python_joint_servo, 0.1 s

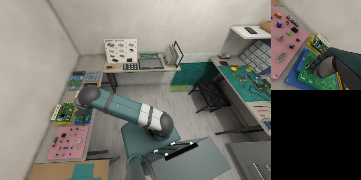R joints -56 63 92 -13 -6, 397 527 841, 7 0 -100, 49 87 3, 0, tips 15 39 124, 24 53 126, 6 55 125. Torso joints 745. Base. Camera 6 151 1683, 51 -18 -84, -32 -95 0
arm.servo_j([-0.984, 1.098, 1.598, -0.235, -0.097])
arm.gripper.move(0.000)
arm.move_thumb(0.015, 0.039, 0.124)
arm.move_index(0.024, 0.053, 0.126)
arm.move_middle(0.006, 0.055, 0.125)
torso.move(0.745)
base.move(0.000, 0.000, 0.000)

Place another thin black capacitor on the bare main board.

arm.servo_j([-0.981, 1.097, 1.603, -0.239, -0.099])
arm.move_thumb(0.015, 0.043, 0.123)
arm.move_index(0.023, 0.051, 0.125)
arm.move_middle(0.007, 0.052, 0.124)
